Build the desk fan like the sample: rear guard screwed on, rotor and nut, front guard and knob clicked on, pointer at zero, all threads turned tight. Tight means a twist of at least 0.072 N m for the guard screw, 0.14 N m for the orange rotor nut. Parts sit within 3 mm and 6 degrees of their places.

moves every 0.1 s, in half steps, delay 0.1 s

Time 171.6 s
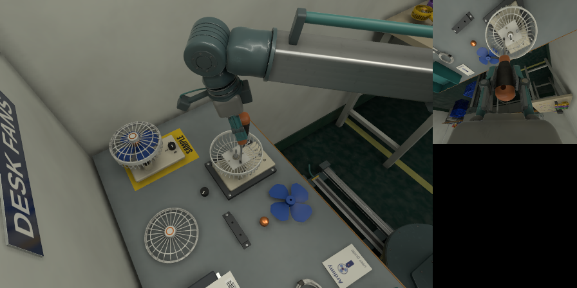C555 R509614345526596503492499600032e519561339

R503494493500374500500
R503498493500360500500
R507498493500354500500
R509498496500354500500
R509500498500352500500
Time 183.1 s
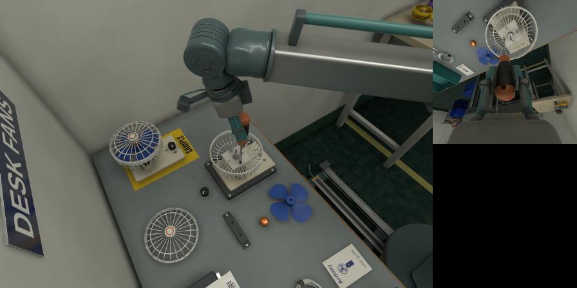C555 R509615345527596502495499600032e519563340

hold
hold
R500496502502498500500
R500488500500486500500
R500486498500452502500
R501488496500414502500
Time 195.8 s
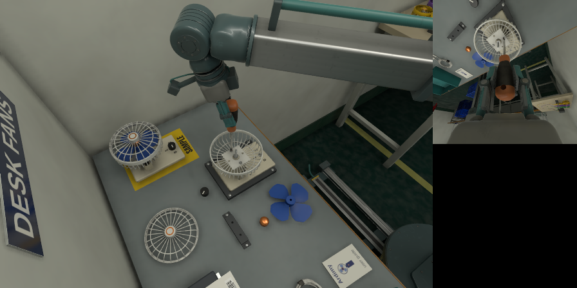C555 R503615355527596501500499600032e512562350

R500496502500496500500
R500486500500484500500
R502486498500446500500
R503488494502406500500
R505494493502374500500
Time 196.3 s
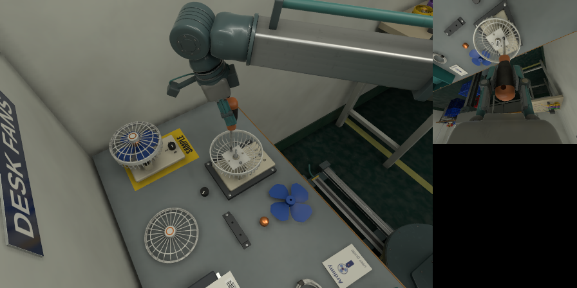C555 R503613355526596507477499597032e513561346

R505498493500360500500
R505498495500354500500
R507498497500354500500
R509500498500352500500
R509500498500352500500
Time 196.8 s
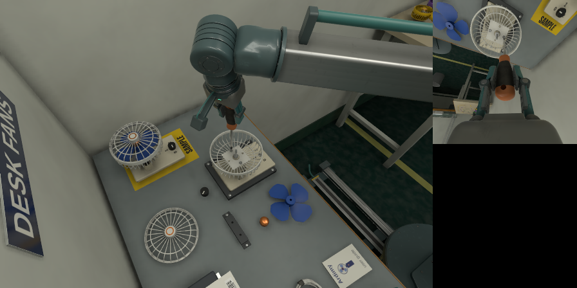C555 R505613354508596525406499534032e525561336

R508500500502352500500
R508500502502352500500
R507500503502352500500
R505500505500352500500
R505498507500352500500
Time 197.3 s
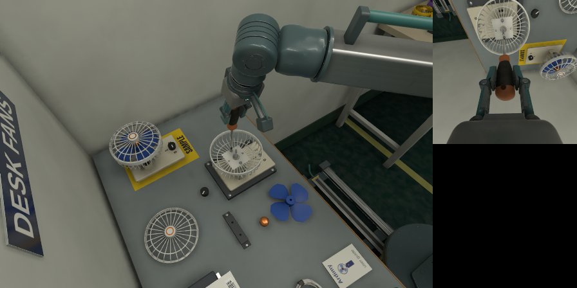C555 R506613354480596518429499429032e541561339

R502498509500352500500
R502500509500352500500
R500500508502352500500
R498500508500352502500
R497500507500352502500
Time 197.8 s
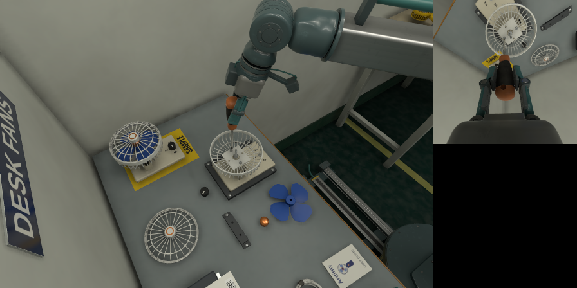C555 R506613356474596495514499401032e545561352

R495500507500352502500
R495500507500352500500
R493498503500350500500
R493498503500350500500
R492498500498352500500
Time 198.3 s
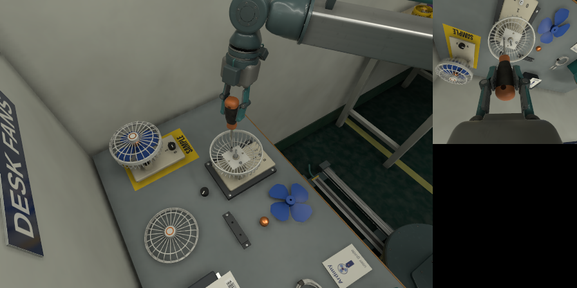C555 R505613357493597475596499471032e534561364

R494502501498360500500
R494508501498398500500
R498514500
R500514500500492502500
R502510500500528502500
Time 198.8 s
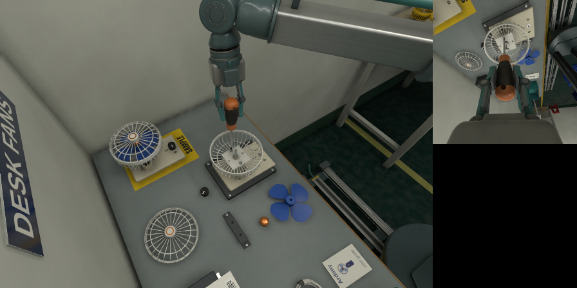C555 R504614357507596474597499523032e524562365

R504510501500560500500
R504510501500584500500
R504510499500610500500
R506510499500630500500
R507510497500642500500
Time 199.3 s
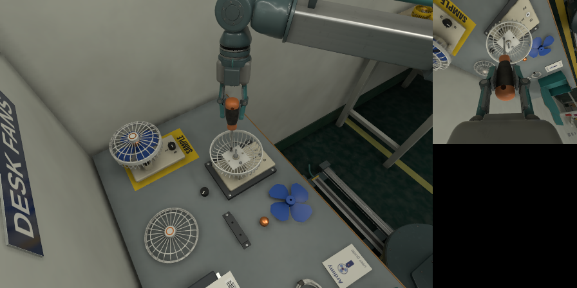C555 R506614357492596474594499466032e534562364

R505512497500648500500
R503512494500650500500
R503512494500650500500
R501512494500650500500
R499512494500650500500
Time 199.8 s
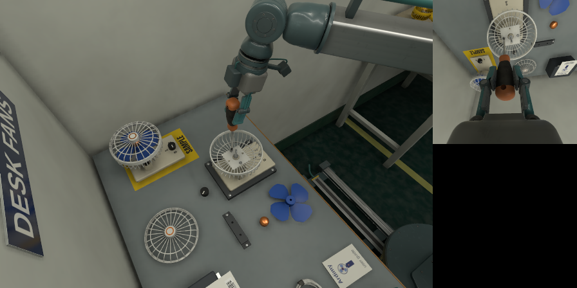C555 R507614356474596493521499402032e545562353

R497512493500652500500
R497512495502652498500
R495512495502652498500
R495510495502652500500
R495506495502650500500
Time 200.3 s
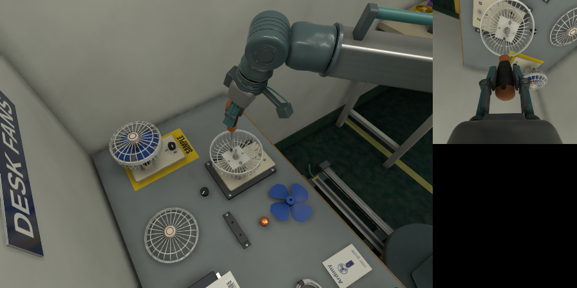C555 R506615354481596519427499432032e541562339

R494506497500650500500
R492506498500650500500
R492506500500652500500
R491506502502652500500
R493506503502650500500
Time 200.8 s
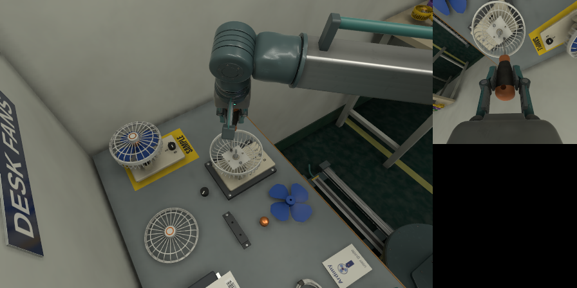C555 R505615354507596525404499528032e525562336

R493506505502650500500
R495506505502650500500
R495506507502650498500
R497504507502644498500
R497504507502606498500
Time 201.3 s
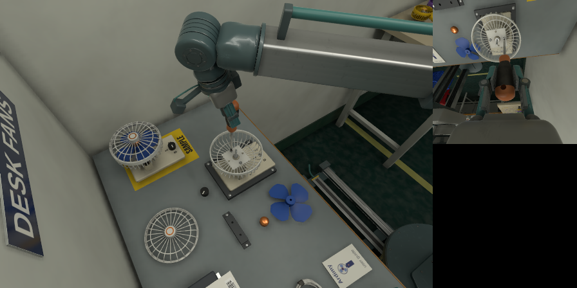C555 R503615355526596505482500598032e513562346

R499504504
hold
R502504502502510500500
hold
hold
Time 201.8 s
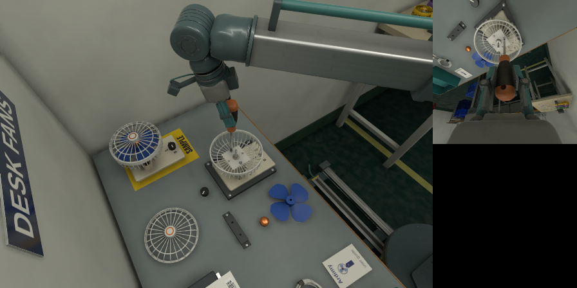C555 R503615355527596500500500600032e512562350

hold
R500496500502498500500
R500488500502486500500
R500486498502448500500
R503488496502406500500
R503494493500376500500
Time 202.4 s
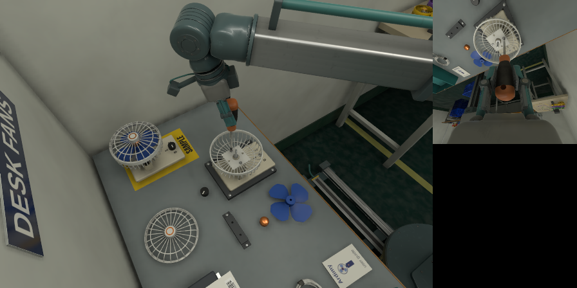C555 R503614355526596505485499599032e513561346

R505498493500360500500
R505498493500354500500
R509498496500352500500
R509498498500352500500
R508500500500352500500
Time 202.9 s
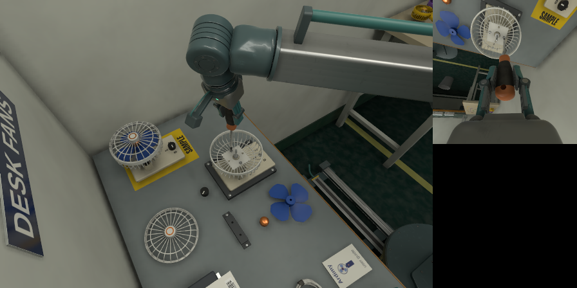C555 R505613354508596525406499534032e525561336

R508500502502352500500
R508500502502352500500
R507500503502352500500
R505500505500352500500
R505500507500352500500
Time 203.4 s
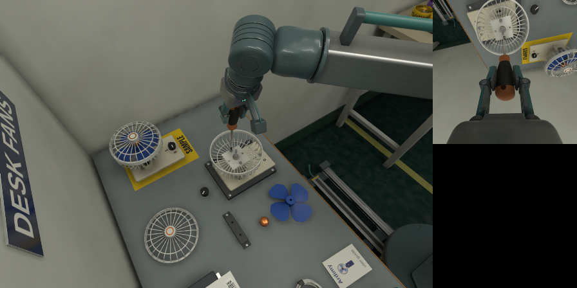C555 R506613354482596520423499437032e541561339

R503500507500352500500
R503500507500352500500
R500498508500352500500
R498498508500352502500
R496500509500352502500
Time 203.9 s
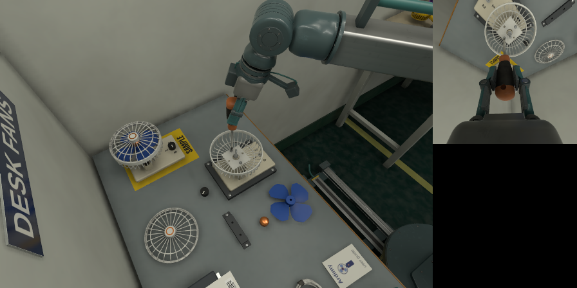C555 R507613356474597498504499400032e545561352

R495500507500352502500
R495500507500352502500
R493500503500352500500
R493500503500352500500
R492500500500352500500
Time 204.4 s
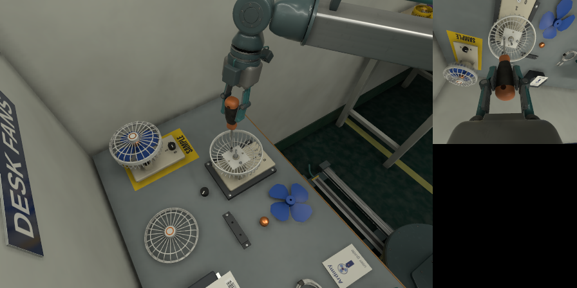C555 R505613357491596475592499461032e534561364

R494500501498358500500
R494506501498396500500
R498514500498444500500
R500514500500494500500
R504510501500528500500
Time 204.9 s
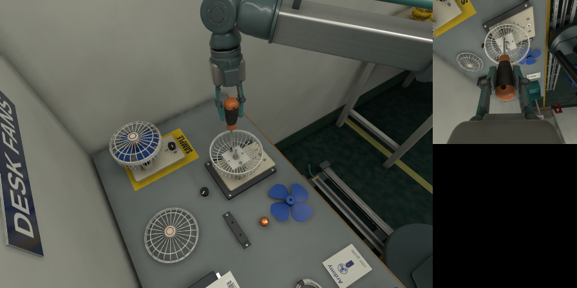C555 R504614357507596474597499522032e524562365

R504510501500560500500
R504510501500582500500
R506512499500608500500
R506512499500628500500
R507512497500642500500
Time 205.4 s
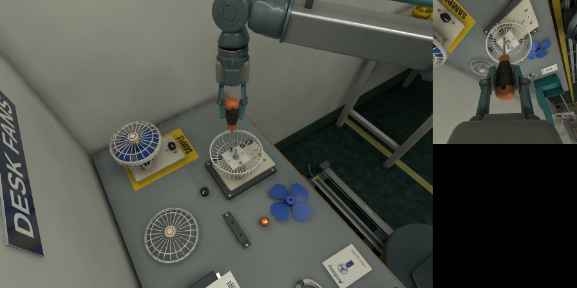C555 R506614357492596474594499467032e534562364

R505512497500648498500
R503512494500650498500
R503512494500652500500
R501512494500652500500
R501512494500652500500
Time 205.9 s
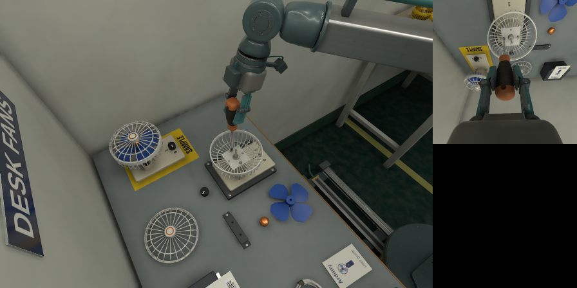C555 R507614356475596491531499405032e545562353

R499512494500650500500
R497512493500650500500
R495512495502650498500
R493512497502652498500
R493508497500652498500
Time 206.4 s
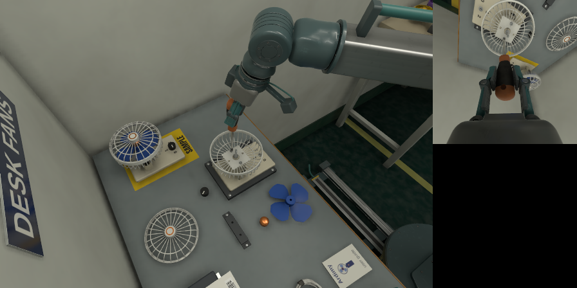C555 R506615354479596517434499425032e541563339

R494506497502652500500
R494506499502652500500
R494506501502650500500
R492506500502650500500
R493506503502650500500
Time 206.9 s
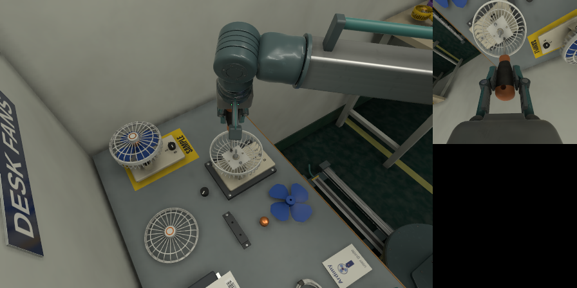C555 R505615354507596525404499528032e525563336

R493506505502650500500
R493506507502652500500
R495506507502652498500
R497504507502644498500
R497504506502604498500
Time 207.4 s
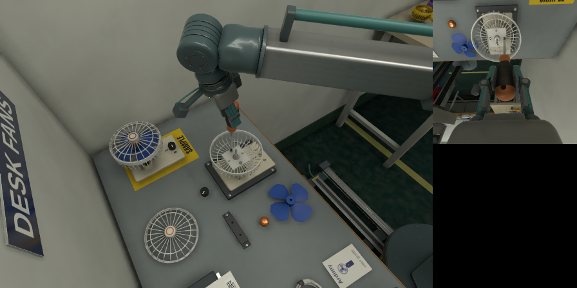C555 R504615355525596509465500594032e513563346

R499504504502560500500
hold
R500504502502510500500
hold
hold
